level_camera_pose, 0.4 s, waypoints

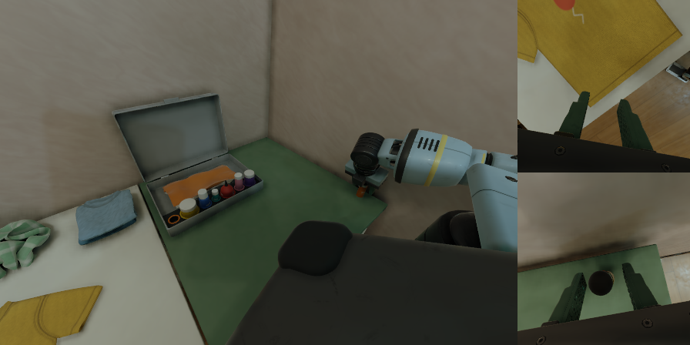R 371 443 504, 37 88 29, 63 0 -78, 48. L -412 321 -152, -16 98 13, 94 19 -28, 37. Base. Head -53 37. Camera 1267, 0 60 80, 100 0 0
R593611376537588529563500422048 L397580212484598513594519472037 B500500500 E500500

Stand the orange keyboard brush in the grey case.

R593611376537588530563500422008
